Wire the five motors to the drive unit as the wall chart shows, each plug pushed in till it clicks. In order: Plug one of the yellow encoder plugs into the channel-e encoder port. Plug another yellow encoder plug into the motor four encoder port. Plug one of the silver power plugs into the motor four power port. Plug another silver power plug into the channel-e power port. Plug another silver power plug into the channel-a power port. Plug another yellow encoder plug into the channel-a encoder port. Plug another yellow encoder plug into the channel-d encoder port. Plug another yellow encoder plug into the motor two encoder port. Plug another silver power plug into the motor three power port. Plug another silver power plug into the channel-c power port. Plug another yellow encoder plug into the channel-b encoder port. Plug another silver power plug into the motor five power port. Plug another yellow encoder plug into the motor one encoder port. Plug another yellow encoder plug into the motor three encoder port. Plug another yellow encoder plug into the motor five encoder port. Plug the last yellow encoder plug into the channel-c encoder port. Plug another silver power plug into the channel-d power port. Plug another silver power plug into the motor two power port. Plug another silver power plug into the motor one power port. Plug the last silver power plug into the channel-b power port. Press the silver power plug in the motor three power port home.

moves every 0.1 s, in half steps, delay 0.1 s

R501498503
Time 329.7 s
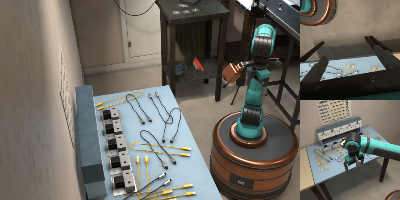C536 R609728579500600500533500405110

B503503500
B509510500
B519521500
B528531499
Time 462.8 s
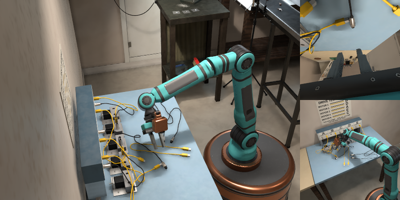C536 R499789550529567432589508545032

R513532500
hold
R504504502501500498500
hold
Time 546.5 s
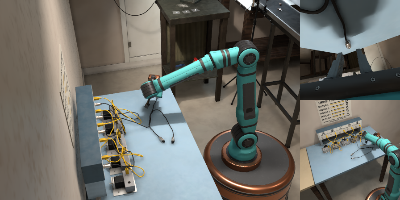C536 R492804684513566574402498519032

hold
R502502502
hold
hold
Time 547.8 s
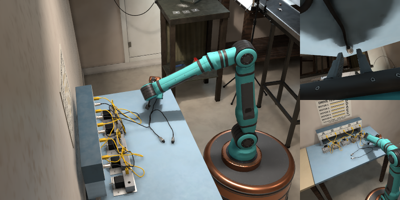C536 R494811691516565574402500521032

R506514519
R504508511500500500469
hold
hold
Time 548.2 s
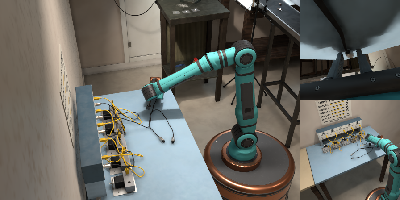C536 R494814694516565574402500521032

hold
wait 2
R502486500501500504500
R499468496500500508500
R493436479496498517500
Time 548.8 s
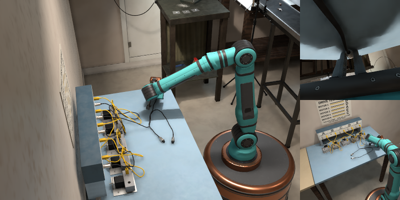C536 R494813695516565574402499521017

R487410460489496527500
R479392431481492535500
R471388408474490540500
R463394385466490542500
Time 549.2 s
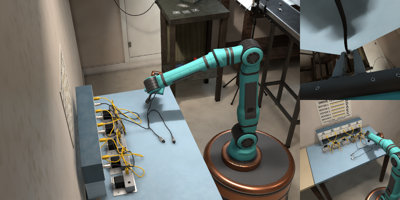C536 R492800688504571570403486519017

R459406371461488540500
R457424355454488537500
R456440345449488534500
R455454338445490531500
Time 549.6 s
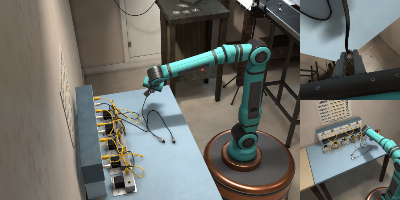C536 R485785667483583553406470518017

R454466332442490528500
R453476328440492525500
R455484328437494521500
R455488326437496519500
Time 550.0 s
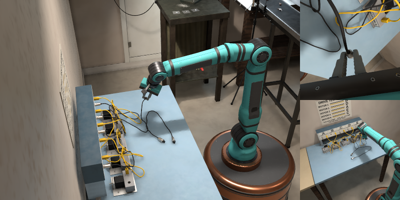C536 R477780640468591525411462525017

R457492325437498514500
R457494325436500510500
R458496326437502508500
R457498325439502505500
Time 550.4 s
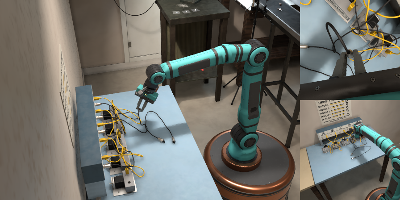C536 R470778612460592493414466537017

R458496326443504504500
R457494325445504500500
R458494328447504498500
R460494328451502498500
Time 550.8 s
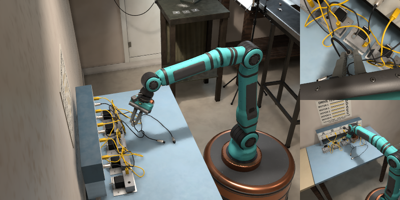C536 R463778583458584466415477548017

R460502331457502497500
R464526342464502494500
R468556360472502489500
R477582399484500486500
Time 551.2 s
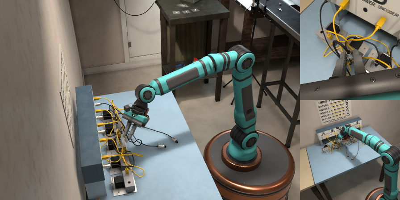C536 R457780557460576448415491553017

R487592438493500485500
R496580472497500488500
R501558490499500491500
R503532498
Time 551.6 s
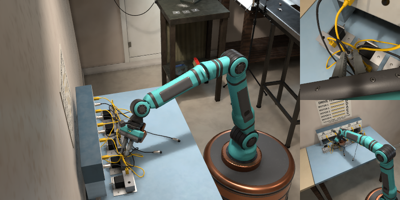C536 R454794546466576445415501553017

hold
R501504502502500499500
R501500502
hold
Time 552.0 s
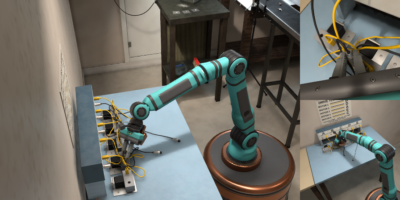C536 R454796546467577445415501553017

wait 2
R501500502498500501500
R501504502497500502500
R501508502495500503500
R501512502495500503500
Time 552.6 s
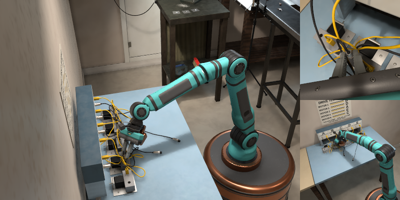C536 R454797546466576445415501553017

R500512500
R500512500
R502514499
R503514501
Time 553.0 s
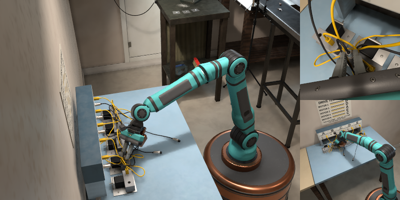C536 R454799546465575443415501553017

R501520502
R498522501
R497524499
R499526498
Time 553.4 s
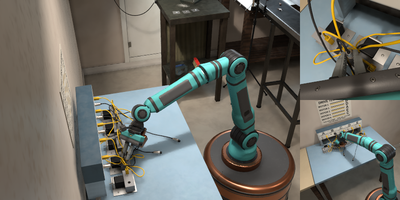C536 R455800546465574442415501553017

R499532498
R499498498502500499500
hold
hold
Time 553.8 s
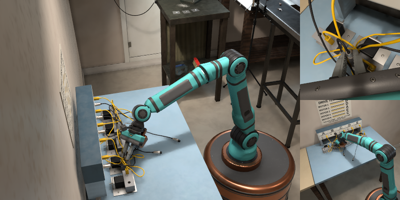C536 R455800546464573441415501553017

hold
R503498501
hold
hold
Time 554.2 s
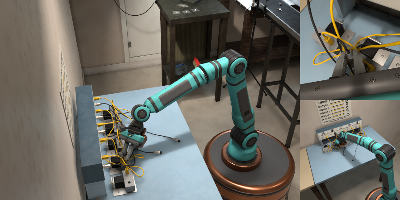C536 R454800546465574443415501553017

hold
R500496500502500499500
R500492500
R499492498497500502500
R499494498492500505500
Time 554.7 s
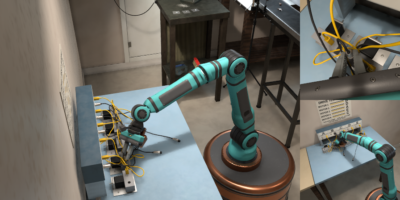C536 R454799546465574443415501553017

R500496500
R501496502493500504500
hold
hold
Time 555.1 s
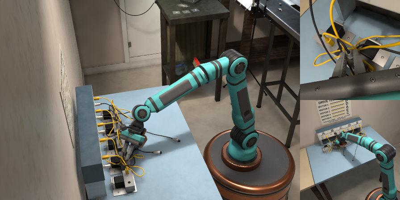C536 R454799545463571440415501553017

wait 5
R501498502
hold
hold
R501500502
R501502502
R501506502
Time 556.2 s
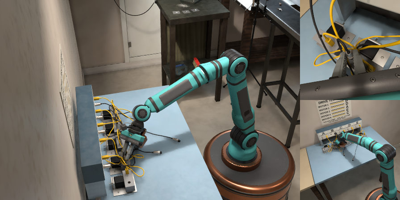C536 R454799546463571440415501553017

R501510502
R501512502
R503514501
R502518499
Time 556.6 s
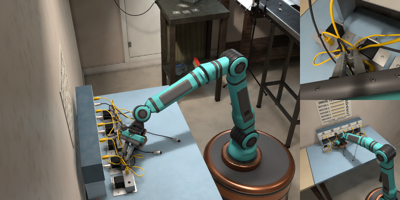C536 R454800546463571440415501553017

R499520498
R499522498
R499524498
R499528498
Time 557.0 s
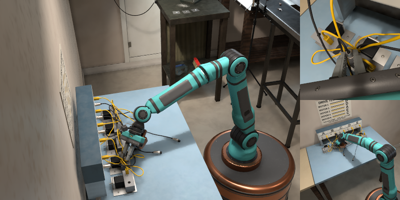C536 R454801546462570439415501553017

R499532498
R502496499502500499500
hold
hold
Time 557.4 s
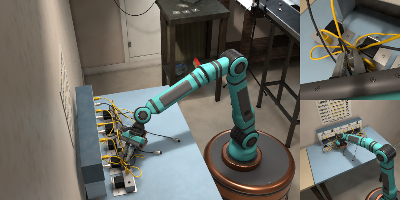C536 R454802546462570439415501553017

R502492499
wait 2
R499496498499500498500
R501500497
R501502497
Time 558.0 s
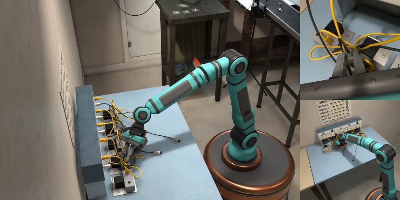C536 R454802546463571440415501553017

R501508497500500500500
R501510497
R501514497
R501518497
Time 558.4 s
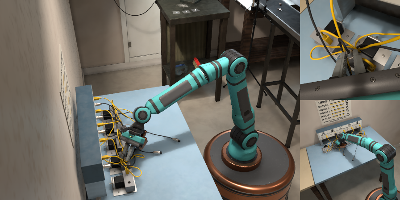C536 R454802546463571440415501553017

R501522497
R501524497
R501528497
R500498500502500499500
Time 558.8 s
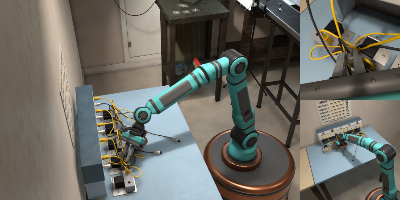C536 R454802546462570439415500553017

hold
hold
R502498499
hold
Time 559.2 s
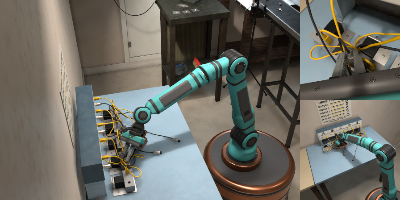C536 R454802546462571440416500553017

hold
R501500497499500498515
hold
hold
hold
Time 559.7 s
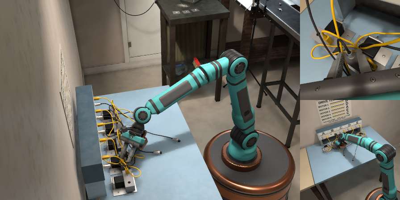C536 R454802546463571440416501554031

R499496503
R503486508
R510468515500498504500
R520436532502492511500
R535408549505484516500
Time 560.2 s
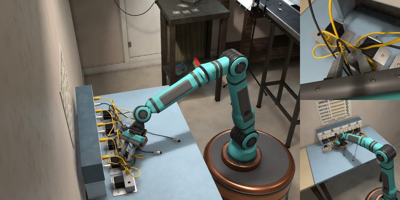C536 R455799547462570440415499552031

R554396565515468521500
R570404572523452524500
R583428578530438522500
R587452582535432520500
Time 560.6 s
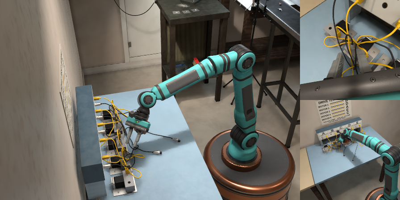C536 R463785557466571439408486536032

R589474582537428515500
R590488582536424513500
R589498581533422510500
R589502581530420506500
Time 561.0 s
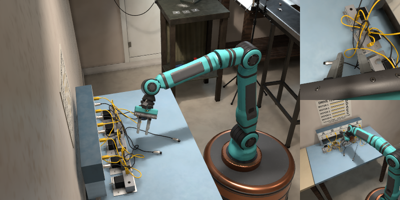C536 R479780572485582444404473487032

R590508581528420502500
R592518582526418496500
R592532584521418489500
R594548583518420483500
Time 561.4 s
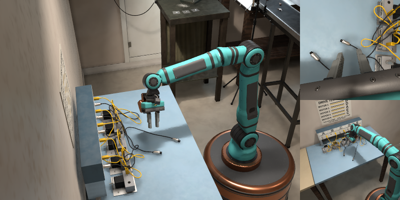C536 R494783585508589455421478443032

R590570576514424473500
R586588563511430467500
R572594543507444466500
R558590524506458468500
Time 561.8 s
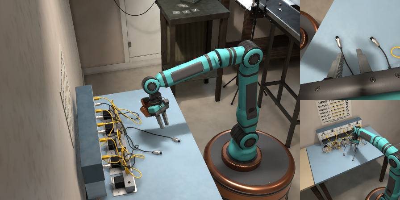C536 R506793595533589468444491418032

R541568509504476476500
R529546502503488485500
R516524501503496492500
hold
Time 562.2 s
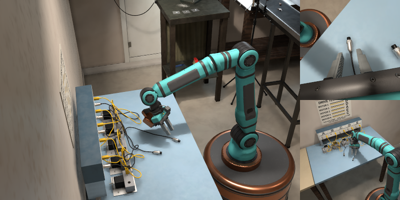C536 R513804597548584475455499411032

hold
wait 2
R500490500497496504500
R500484500494492505500
R498478501485478510500
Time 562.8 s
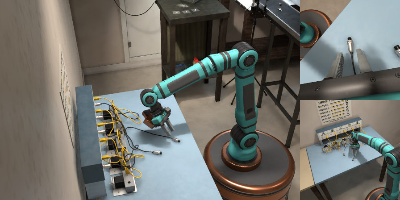C536 R513805597549584476456500410032

R498478501476462514500
R495482502465448515500
R493486505460440517500
R491490507457436518500
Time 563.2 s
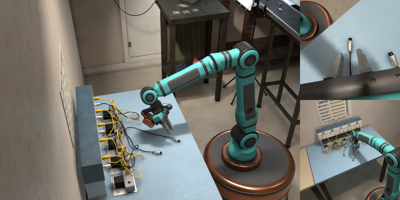C536 R512802597548584475473487405032

R491492506455436519500
R493494507456436518500
R492494506456436518500
R493494505456436519500
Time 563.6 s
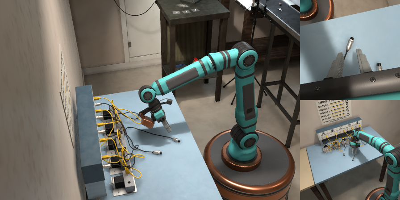C536 R510801598549582471515459410032

R493494505455436521500
R494494504453436520500
R493494505454436522500
R494494506454438523500
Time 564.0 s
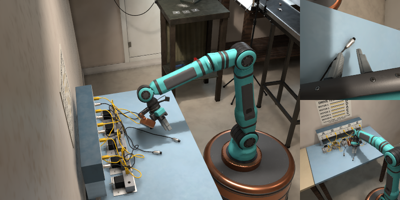C536 R509800598551580469545444430032

R493494505455438522500
R495494504453438522500
R493494504452438522500
R494494505451440523500
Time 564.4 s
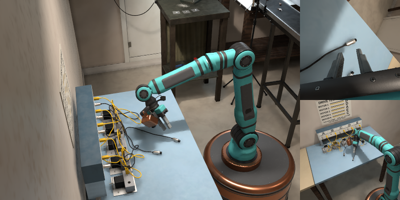C536 R508799599552578467571438467032

R495496504453440524500
R496498503453440523500
R500502500452440522500
R504504501451440522500
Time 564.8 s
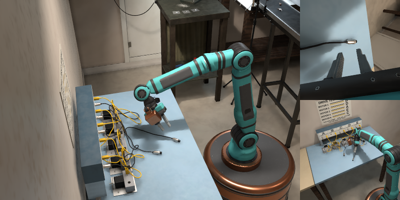C536 R507799599554576464583446511032

R507508498451440523500
R510508497450440524500
R509510496450440522500
R509510497450442522500
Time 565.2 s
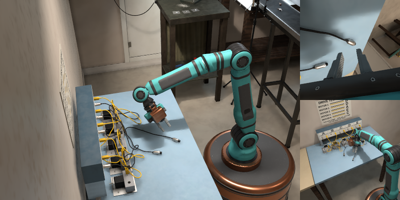C536 R507800599557573462578465552032

R511512496450444521500
R514514494456452516500
R518518493465460512500
R517522492480474503500
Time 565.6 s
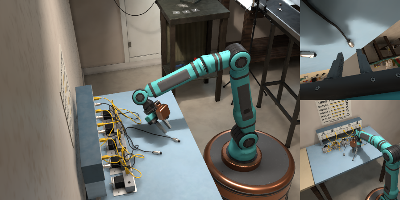C536 R509803599561569461559492580032

R517522493
R513516494
hold
hold
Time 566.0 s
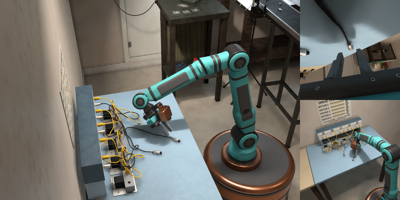C536 R511806597565566462550500587032

hold
R503500501499500498500
R506502499
R511508496
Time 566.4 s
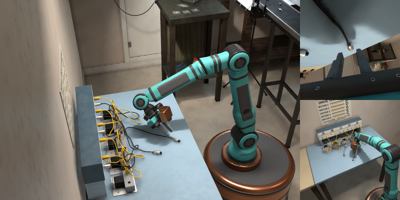C536 R512807597565566462550500587032

R518514492499498498500
R527522487
R532528484
R531526482
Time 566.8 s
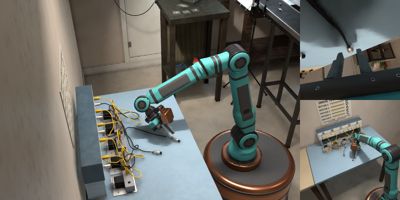C536 R514810596566565462549500587032

R527522487
R519516489
R513508495500500500469
R508504498
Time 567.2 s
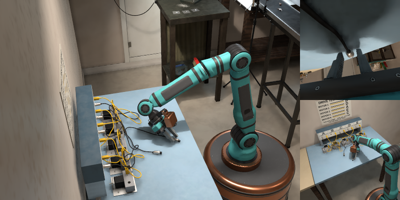C536 R518813593566565463549500587032

hold
hold
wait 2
R502486499500500504500
R498470497500500509500
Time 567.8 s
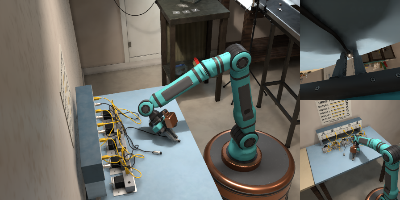C536 R519814593566565462549500587017

R492442491501498518500
R485418481504496528500
R475402468510494538500
R467394457516492546500
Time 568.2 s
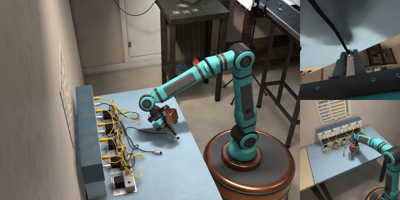C536 R517805591560572464548504588017

R456398444520492550500
R448406434523492553500
R441418422527494554500
R434432412528494555500
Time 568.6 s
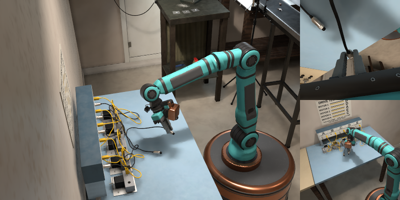C536 R510789582538589476542506591017

R426448402528496557500
R421460395529496560500
R419472391528498560500
R415482386527498560500
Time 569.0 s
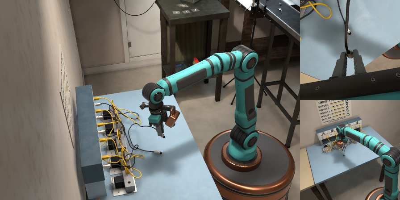C536 R498781566509599493538503592017

R415488382525500561500
R412494378522498560500
R411494376518498560500
R411494374515494559500
